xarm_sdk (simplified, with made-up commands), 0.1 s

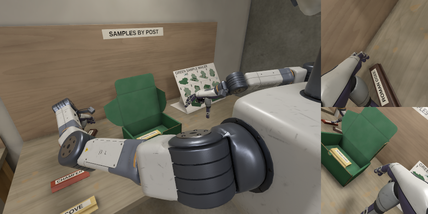R 525 -32 149, 22 18 -96, 77 57 28, 96, tips 15 -12 123, 23 106 124, 6 107 125, -10 40 66, -21 39 60. L 703 517 37, 0 0 -100, -97 25 0, 96, tips 15 36 106, 21 -130 107, 4 -130 108, -12 -131 104, -30 -124 85. Base. Camera -99 332 508, 87 -25 -43, -29 -96 -5
right.set_servo_cartesian([525.0, -31.8, 148.6, 163.5, -0.6, 126.9])
right.set_gripper_position(850)
right.move_thumb(14.9, -12.2, 122.9)
right.move_index(23.4, 106.0, 124.2)
right.move_middle(6.4, 106.7, 125.3)
right.move_ring(-9.8, 39.7, 66.2)
right.move_little(-21.3, 38.6, 59.6)
left.set_servo_cartesian([703.3, 517.1, 36.7, 179.8, 0.0, -104.8])
left.set_gripper_position(850)
left.move_thumb(14.8, 36.1, 106.3)
left.move_index(20.7, -129.7, 106.5)
left.move_middle(4.1, -130.2, 108.4)
left.move_ring(-12.2, -131.2, 104.2)
left.move_little(-30.3, -124.2, 84.5)
base.move(0.0, 0.0, 0.0)

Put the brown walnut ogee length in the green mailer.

right.set_servo_cartesian([524.7, -31.8, 148.7, 163.5, -0.6, 126.9])
right.move_thumb(15.0, -11.6, 123.1)
right.move_index(23.3, 106.7, 123.5)
right.move_middle(5.8, 107.2, 125.6)
right.move_ring(-9.7, 39.9, 66.0)
right.move_little(-21.1, 38.6, 59.4)
left.set_servo_cartesian([703.7, 517.6, 32.9, 180.1, 0.3, -104.8])
left.move_thumb(14.8, 36.0, 106.4)
left.move_middle(4.2, -130.7, 108.3)
left.move_ring(-12.1, -131.6, 104.3)
left.move_little(-30.7, -125.1, 83.2)
base.move(0.0, -0.1, 0.0)
